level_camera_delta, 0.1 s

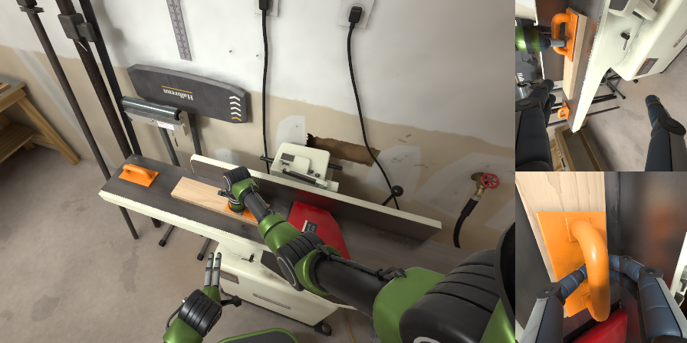R -46 887 530, 17 85 50, 28 -53 80, 18, tips 0 -20 147, 12 15 147, -12 15 146. L -130 839 219, -2 65 76, 1 76 -65, 126, tips 0 75 145, 12 -74 147, -12 -74 147. Base. Camera 947, 0 79 61, 100 0 0

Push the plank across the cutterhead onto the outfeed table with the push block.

R500498497500500500519t500490499i500510500m500510500 L500500500t500500500 B500500500
